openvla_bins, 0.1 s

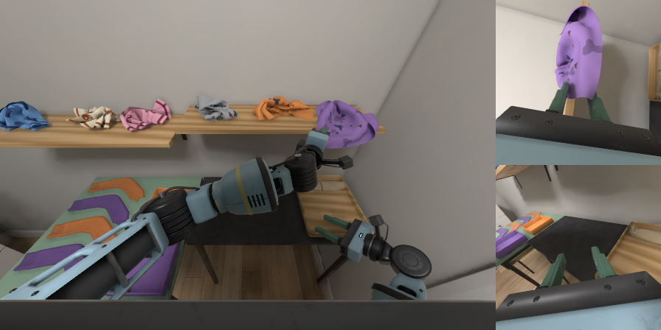R 252 197 551, -65 -19 73, 72 -45 52, 50. L 233 -88 526, 53 -51 68, -5 78 62, 36. Base. Head 0 42. Camera 679, 0 -74 -67

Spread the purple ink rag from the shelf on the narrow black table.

128 128 128 128 128 128 115 128 128 128 128 128 128 83 128 128 128 128 128
